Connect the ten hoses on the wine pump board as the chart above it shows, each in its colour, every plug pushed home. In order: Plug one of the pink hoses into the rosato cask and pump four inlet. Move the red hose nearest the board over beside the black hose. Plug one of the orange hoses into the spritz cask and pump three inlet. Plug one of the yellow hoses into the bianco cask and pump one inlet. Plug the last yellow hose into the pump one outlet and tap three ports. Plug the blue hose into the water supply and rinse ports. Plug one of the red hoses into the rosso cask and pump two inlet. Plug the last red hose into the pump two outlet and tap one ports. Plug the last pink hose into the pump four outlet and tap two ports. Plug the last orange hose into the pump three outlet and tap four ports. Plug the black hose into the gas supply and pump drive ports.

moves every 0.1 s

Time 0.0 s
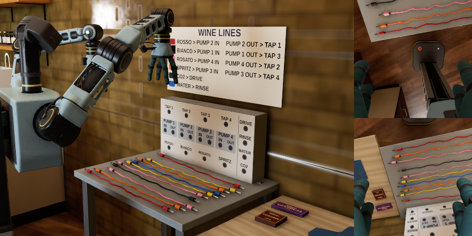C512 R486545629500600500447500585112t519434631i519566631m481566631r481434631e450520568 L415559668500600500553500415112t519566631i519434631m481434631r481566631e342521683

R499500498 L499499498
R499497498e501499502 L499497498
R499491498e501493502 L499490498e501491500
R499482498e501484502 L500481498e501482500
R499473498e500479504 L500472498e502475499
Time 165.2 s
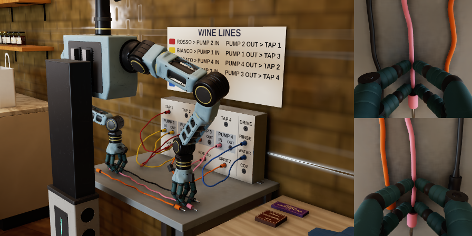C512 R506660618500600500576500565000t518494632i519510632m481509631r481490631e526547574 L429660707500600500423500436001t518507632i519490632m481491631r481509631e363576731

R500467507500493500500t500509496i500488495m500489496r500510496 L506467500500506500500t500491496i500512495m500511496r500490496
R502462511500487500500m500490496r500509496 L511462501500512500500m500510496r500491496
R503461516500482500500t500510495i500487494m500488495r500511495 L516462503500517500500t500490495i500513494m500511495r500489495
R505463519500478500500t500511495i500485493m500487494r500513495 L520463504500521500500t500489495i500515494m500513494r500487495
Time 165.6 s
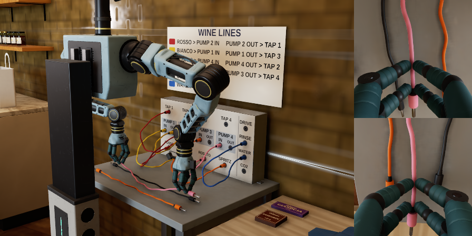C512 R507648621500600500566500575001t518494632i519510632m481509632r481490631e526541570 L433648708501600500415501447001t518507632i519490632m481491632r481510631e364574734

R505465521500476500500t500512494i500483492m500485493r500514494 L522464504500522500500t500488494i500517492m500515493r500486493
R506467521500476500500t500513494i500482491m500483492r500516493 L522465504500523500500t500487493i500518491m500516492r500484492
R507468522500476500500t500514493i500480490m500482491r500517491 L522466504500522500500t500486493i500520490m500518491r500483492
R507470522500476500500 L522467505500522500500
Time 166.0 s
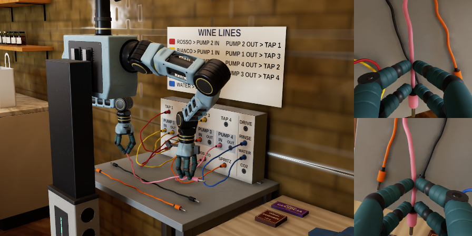C512 R510637628500600500543500590000t518494632i519510632m481509632r481491631e526537569 L441637709501600500404501471000t518507632i519490632m481491631r481509631e369574738

R508472523500476500500 L522467506500522501500
R509475523500476499500r500517492 L523467506501522501500
R510478524500476499500 L524468507501522500500
R511481525500476499500 L525468507501522500500
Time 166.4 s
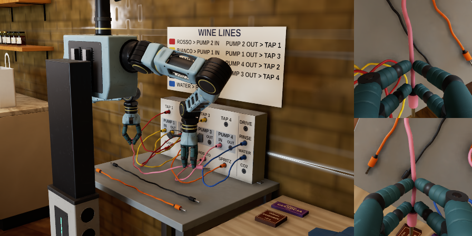C512 R513629636501600500517500599000t518494632i519510632m481509632r481491631e528536571 L449626711500600500400500496000t518507632i519490632m481491631r481509631e378574741

R511483526500476499500 L525469507501522500500
R512485527500477499500e512500520 L525469508501522500500
R513487527500477499500t500512494i500483492m500484492r500515493e512500521 L526469509501522500500
R514488528500477499500t500509496i500488495m500489495r500510496 L527469509500522500500
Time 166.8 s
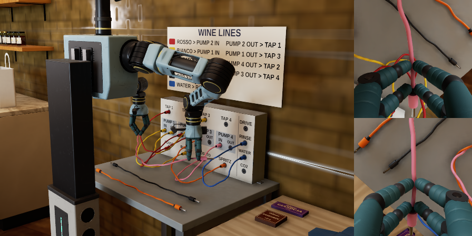C512 R517625645501600500490500600000t518494632i519510632m481509632r481490631e531537577 L458616714500600502402500521000t518507632i519490632m481491631r481509631e387573745

R515490528500476499500t500508496i500489495m500491496r500508496 L527469509500522500500e533486513
R515490529500476499500 L527470509501522499500e533478518
R516491529501476499500m500490496r500509496 L527470510501522499500e533471521
R516491529501477499500m500491496 L527470511501522499500t500489495i500515493m500513494r500488494e532469519
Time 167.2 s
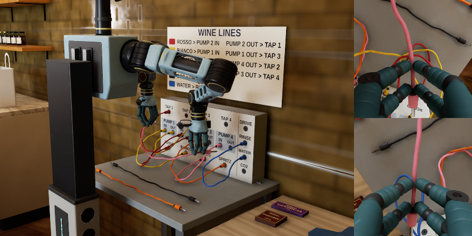C512 R523622654502600501463500593001t518494632i519510632m481509632r481490631e535537584 L467606718501600502411500545000t518507632i519490632m481491631r481509631e398567750

R517491529501477499500i500489496r500509497 L528469511501522499500t500492497i500510496m500509497r500492497e530467517
R518492531501477499500 L530471512501522499500e529471512
R520495533501477499500 L532474515501521499500
R525501536501479499500 L536481520500519499500m500509496
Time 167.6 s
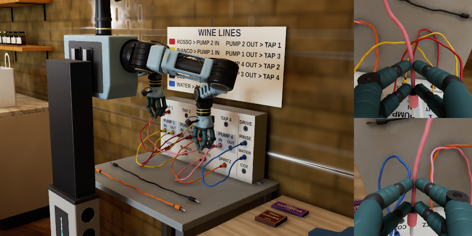C512 R529620665502600502440500580001t518494632i519511632m481509632r481490631e537537592 L478597722502600503425500566001t518507632i519490632m481491632r481510631e408557754

R530508538501481499500i500488495m500490496r500510496 L538491525500517499500
R533517537501487499500t500510496i500487494m500488495r500511495 L538506528500511499500i500512495m500510495r500490496
R532523534t500511495i500485493m500486494r500513494 L535518529t500490495i500513494m500511494r500489495
R526524526t500512494i500483492m500485493r500514493 L527522525501502499500t500489495i500515493m500513494r500487494
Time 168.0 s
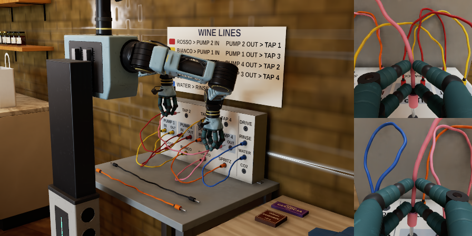C512 R540625677502600502429500571001t518494632i519510632m481509632r481490631e539540603 L490599731502600502433500574001t518507632i519490632m481491631r481510631e416554753

R520520519t500513494i500482492m500483492r500516493 L519520519t500488494i500517492m500514493r500485493
R511512510t500514493i500480490m500482491r500517491 L510513511t500487494i500518492m500516493r500484493
R504506504 Lt500486493i500520490m500518491r500483491
hold
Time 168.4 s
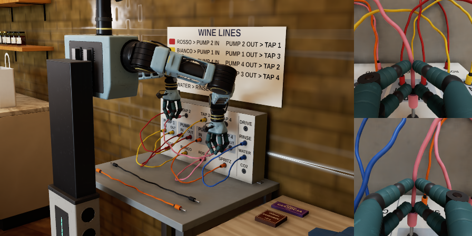C512 R544630681502600503429500571000t518494632i519510632m481509632r481491631e538543609 L494603735503600502434500575000t518507632i519490632m481491631r481509631e418554752

Rt500511495i500485493m500487494r500513494 Lt500489495i500515493m500513494r500487494
Rt500508497i500489496m500491496r500508497 Lt500492497i500511496m500509497r500492497
hold
hold
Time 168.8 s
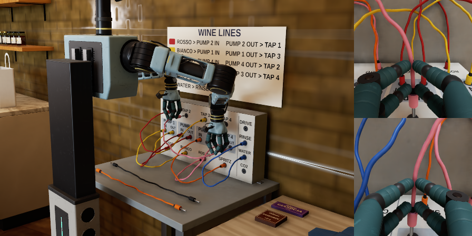C512 R544630681503600503429500571001t518494632i519511632m481509632r481490631e538543609 L494603735503600503434500575001t518507632i519490632m481491632r481510631e418555752

Lt500492496m500509496
Lr500491496
R500498501 L501499500
R501498504 L504499502499499501500
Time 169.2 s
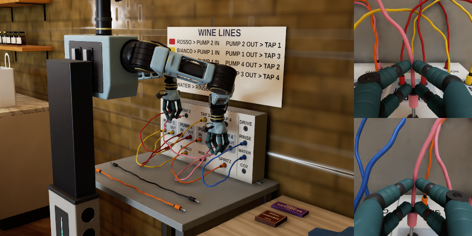C512 R545630681503600503429500571001t518494632i519511632m481509632r481490631e538543609 L495603735503600503433500575001t518507632i519490632m481491632r481510631e418555752

R503498507 L507499504
R505500508 L507501506
R507501507499500499500 L507501507
R506500507 L507500507
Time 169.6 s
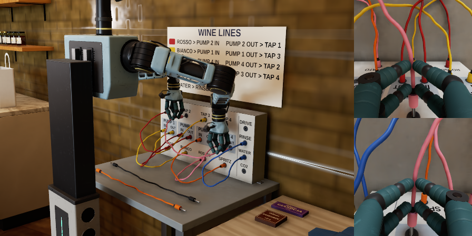C512 R547630684503600502429500571001t518494632i519511632m481509632r481490631e538544612 L497604737502600502433500574001t518507632i519490632m481491632r481510631e421554751

R505499506 L505499506
hold
hold
hold
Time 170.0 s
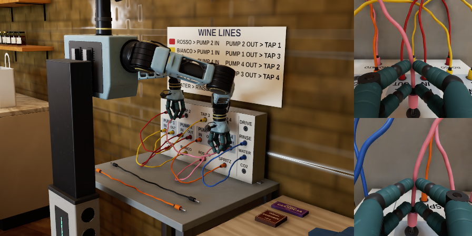C512 R548630685503600502429501571001t518494632i519511632m481509632r481490631e538544614 L499603738502600502433500574001t518507632i519490632m481491632r481510631e422554751

Rt500509496i500487495m500489496r500510496 L500500500
Rt500508496i500489495m500491496r500509496
Rt500509496i500487495m500489496r500510496
R500500501t500511495i500485493m500487494r500513494 L500500501
R504500504t500512494i500483492m500485493r500514493 L503500504
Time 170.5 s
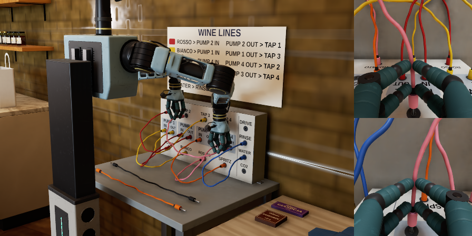C512 R548630685503600502429501571001t518494632i519511632m481509632r481490631e538544614 L499604738502600502433500574001t518507632i519490632m481491632r481510631e422554751

R509501508t500513494i500482492m500483492r500516493 L508501508
R513502512t500514493i500480490m500482491r500517491 L512502512t500491496i500512495m500510496r500490496
R516502515 L515503515t500490496i500514494m500512495r500488495
R516503515 L515503515t500489495i500515493m500513494r500487494
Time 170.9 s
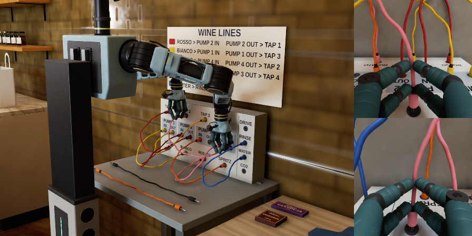C512 R550630687503600502429501571000t518494632i519510632m481509632r481490631e537545617 L501604740502600501433500574001t519507632i519490632m481491632r481510631e425553749

R517502516e498499516 L516502516t500488494i500517492m500515493r500485493
R517503516 L516503516t500487493i500519491m500516492r500483492
Lt500486493i500520490m500518491r500482491
hold
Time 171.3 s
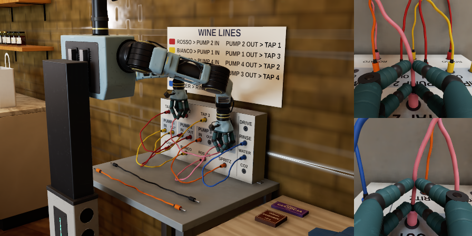C512 R552630689503600501429501571000t518494632i519510632m481509631r481490631e537545621 L503604742502600501433500574000t519506632i519490632m481491631r481510631e428552748

Rr500518492
hold
R509502508501500500500
hold
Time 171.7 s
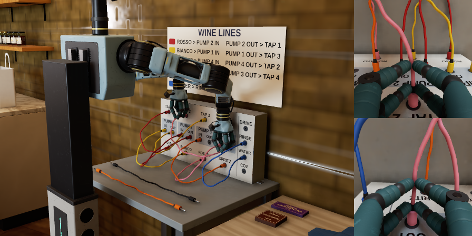C512 R552630689503600502429501571000t518494632i519510632m481509631r481490631e537545622 L503604742502600502433500574000t519506632i519490632m481491631r481510631e428552748

hold
hold
R506502506t500512494i500483492m500484492r500516493 L505502505t500488494i500518492m500515493r500484493
R502501503t500503496i500491495m500493496r500507496 L502502503t500496496i500509495m500507496r500492496
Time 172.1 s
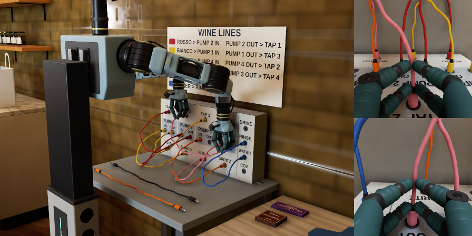C512 R552630689503600502429500571000t518494632i519510632m481509631r481490631e537545621 L503604742502600502433500574000t519506632i519490632m481491631r481510631e428552748

R500500500500500500500t500494498i500502498m500503499r500498499 L499500500t500506498i500498498m500497499r500502499
R497496498t500491499i500505499m500507500r500494500 L496497497t500509499i500494499m500493500r500506500
R491486493499500500500t500491500i500507500m500507500 L491487492t500509500i500493500m500493500r500506500
R483475485t500495501r500495501 L483476485499500501500t500505500i500495500m500494500r500505500
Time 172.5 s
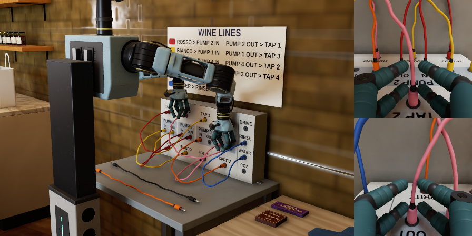C512 R552628689503600502429501571014t519485631i519515631m481515631r481485631e538544618 L503602742502600502433500574014t519516631i519485631m481485631r481515631e425552750

R472467474499502501500i500502500 L470469476499498501500t500501500i500498500m500498500
R464467464498505502500r500499500 L459470470499496502500r500501500e480497512
R463478459498511502500m500499500 L452485471498490502500r500499500
R466492457498516502500m500499500r500501500 L448502477498484502500
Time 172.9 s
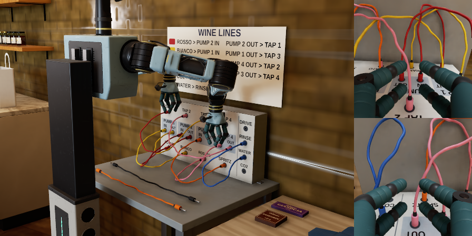C512 R541619677502600501435501576015t519484631i519516631m481516631r481484631e539539606 L490594733502600501428501570015t519516631i519484631m481484631r481516631e418552754

R471504458498521502500 L449518483498479502500
R474511460499523502500 L450525488499477502500
R476513461499524501500e494499470 L451529489499477501500
R477514461500524501500e493498471 L451529489499477501500
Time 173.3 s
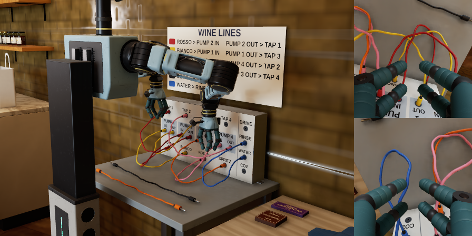C512 R534622666501600500453501588015t519484631i519516631m481515631r481485631e538539594 L476601729501600500415501552015t519516631i519484631m481484631r481515631e405557755

R477514461500523501500 L452530489499477501500
R478515462500523501500 L453530490500477501500
R479515463499523500500 L454530491500477501500
R480515463499524500500 L454530491500477501500
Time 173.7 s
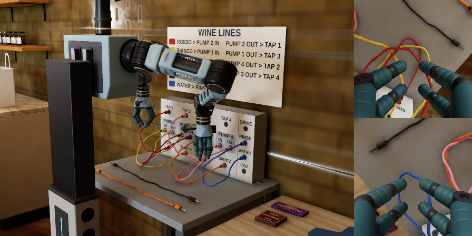C512 R526627652501600500482500598015t519484631i519516631m481515631r481485631e535538585 L459612725500600500403500525015t519516631i519484631m481484631r481515631e390560755

R480515463500524500500 L454530491500477501500
R480515463500523500500 L454530491500477501500
R480515463500523500500 L454529491500477500500
R480514463500523500500 L454529492500477500500
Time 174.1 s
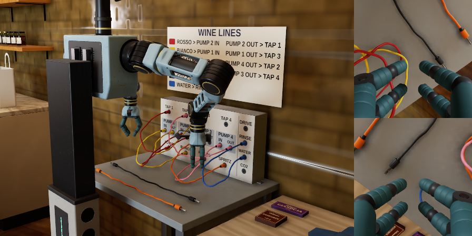C512 R520632640501600500508500600015t519484631i519516631m481515631r481485631e531538576 L444622722500600500400500498015t519516631i519484631m481484631r481515631e376560752

R481514463500524500500 L454529493500477500500
R481515463500523500500 L454530493499477500500
R482516463500523500500 L455529492499477500500
R481516463500523500500 L454529493500477500500
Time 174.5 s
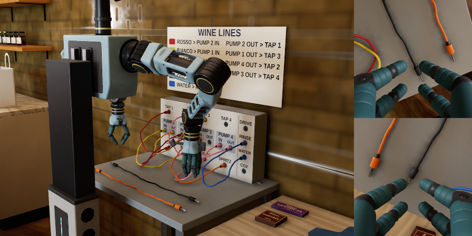C512 R514637628501600500535500594015t519484631i519516631m481515631r481485631e527536569 L429632720500600500404500472015t519516631i519484631m481484631r481515631e363556750

R482517463500523500500 L454529493500477500500
R482518462500524500500 L454529493500478500500
R483519462500523500500 L454529493500478500500
R483520463500523500500 L455529494500478500500
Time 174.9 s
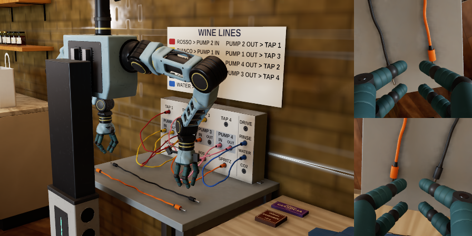C512 R509644616501600500559500581015t519484631i519516631m481515631r481485631e523534564 L415642718500600500414500448015t519516631i519484631m481484631r481515631e355551747

R484519466500521500500 L458527495500479501500
R486517471500518500500 L464523496500482500500
R491511480500512500500 L476515497500488500500
L487507498
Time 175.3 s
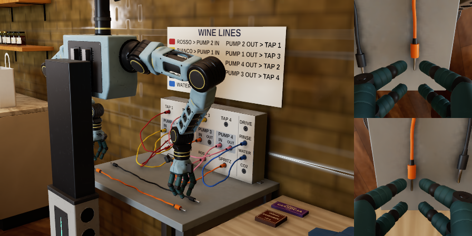C512 R505649606501600500573500568015t519484631i519516631m481515631r481485631e522534563 L404649717500600500426500433015t519516631i519484631m481484631r481515631e351547746

hold
hold
hold
R499500500
hold
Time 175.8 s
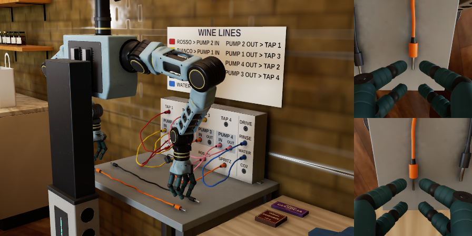C512 R504649606500600500574500568015t519484631i519516631m481515631r481485631e522534562 L403649717500600500426500432015t519516631i519484631m481484631r481515631e350547746

R496502503 L503502496
R491507510 L509506490
R486512517 L516511482
R481516522501500501500 L521515477
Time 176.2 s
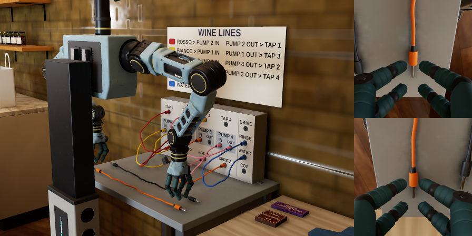C512 R501652609500600500574500568015t519484631i519516631m481515631r481485631e523537565 L406651713500600500426500432015t519516631i519484631m481484631r481515631e352551745

R480518523e511529526 L522518475500499500500
R480519521e509529526 L521518476
R484519517500500500500 L517519480e516529489
R488520511 L511520486500500500500
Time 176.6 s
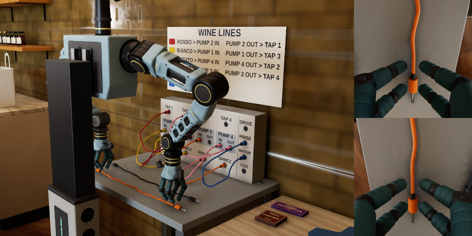C512 R496658616500600500574500568015t519484631i519516631m481515631r481485631e526547573 L413658706500600500427500432015t519516631i519484631m481484631r481515631e356563740

R493518506 L506520492
R497515503 L502517496
R499510501 L500511498
hold
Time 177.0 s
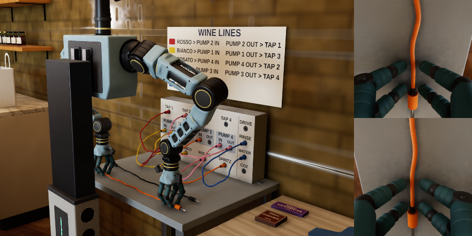C512 R495663618500600500574500568015t519484631i519516631m481515631r481485631e526551576 L414663704500600500427500432015t519516631i519484631m481484631r481515631e359567738

R499502499
hold
Rt500505500i500496500m500495500r500505500 Lt500496500i500504500m500505500r500496500
hold
Rt500505500i500496500m500495500r500505500 Lt500496500i500504500m500505500r500496500
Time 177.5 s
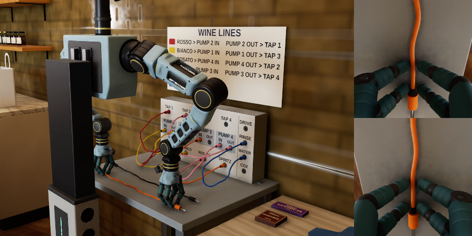C512 R494663617500600500574500568008t519488631i519513631m481512631r481488631e526552577 L414663704500600500427500432009t519512631i519487631m481488631r481512631e359568738

Rt500505500i500496500m500495500r500505500 Lt500496500i500504500m500505500r500496500
Rt500505500i500496500m500495500r500505500 Lt500496500i500504500m500505500r500496500
Rt500505500i500496501m500500499r500501500 Lt500496500i500504500m500502500r500496500
Rt500506499i500496500m500500499r500500499 Lt500496500i500504500m500500499r500501500
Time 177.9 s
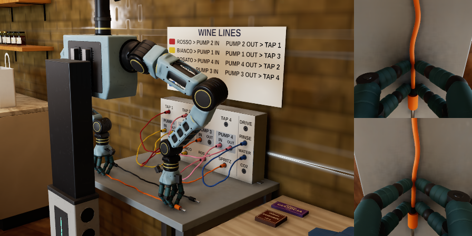C512 R494663617500600500574500568002t519492632i519510632m481511632r481490632e526552577 L414663704500600500427500432003t519509631i519490631m481489632r481511631e359567738

Rt500507499i500494500 Lt500495500i500505500
Rt500507499i500493499 L500501500t500494500i500506500
Rt500504498i500495498m500497499r500504499 Lt500493499i500507499
Rt500509495i500487494m500490496r500511496 Lt500496498i500505498m500502500r500496499
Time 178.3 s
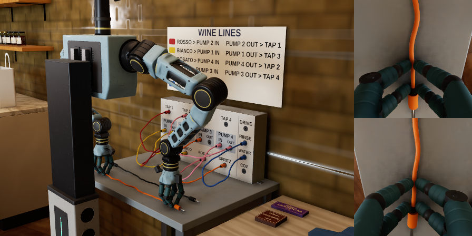C512 R494663617500600500574500568001t518493633i519510633m481511631r481490631e526551576 L414663704500600500427500432001t518508633i519490633m481489631r481512631e359567738

Rt500513493i500481491m500484493r500517493 Lt500491495i500512494m500509497r500489496
Rt500514493i500480490m500483492r500518492 Lt500487493i500518491m500515494r500484493
Lt500485493i500520490m500516492r500483492
hold
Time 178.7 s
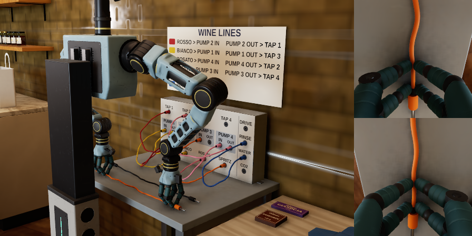C512 R494663617500600500574500568000t519493632i519510632m481510631r481491631e526552576 L414663704500600500427500432001t518508632i519491632m481491630r481510631e359567738

hold
hold
R500495500 L500495500
R500487501 L501487500
R501477502500498500500t500513494i500483492m500485494r500514494 L504477499500502500500t500487494i500517492m500513494r500486494
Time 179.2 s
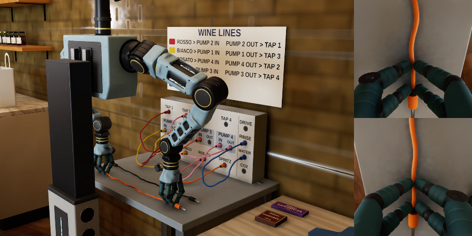C512 R494661617500600500574500568000t519493632i519510632m481510631r481492631e526551576 L415661704500600500427500432001t518508632i519491632m481491630r481510631e359567739

R502469505500495500500t500509496i500488495m500490496r500509496 L507470497500505500500t500490496i500512495m500508497r500491497
R505464510500490500500i500489495m500491496 L516466493500511500500t500491496r500492497
R509461514501484501500t500510496i500487495m500489496r500511496 L524464490500516500500t500490496i500513494m500509496r500490496
R512461518501480501500t500511495i500485494m500488495r500512495 L532465489500520500500t500489495i500515493m500511495r500488495
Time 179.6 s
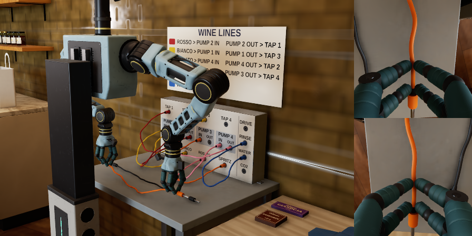C512 R497649621499600500565500576000t519493632i519510632m481510631r481491631e526544572 L420650702500600500419500442001t518508632i519491632m481491631r481510631e360566740

R513463519501478502500t500512495i500483493m500486494r500514494 L534466488500521500500t500487494i500517492m500513494r500487494
R514464520500477501500t500513494i500482492m500484493r500515493 L535467488500522500500i500518492m500514494r500485493
R514464520500477501500t500514493i500480490m500483492r500517492 L534467488500522500500t500485493i500520490m500516492r500484492
R514464519500477501500 L534468488500522500500e536514503
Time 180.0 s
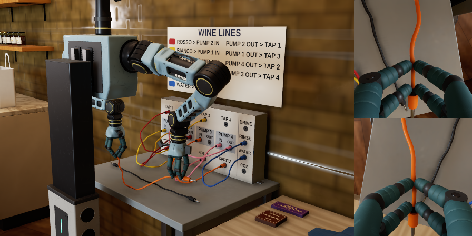C512 R501637627498600500544501590000t519493632i519509632m481510631r481492631e527538570 L432639699500600500407500463000t519508632i519491632m481491631r481510631e368570741

R514464519500478501500 L533468489500522500500
R513467517500480502500 L530471490500520500500
R511472515500482501500 L525475492500517500500
R507481510500488501500 L516483494500511500500
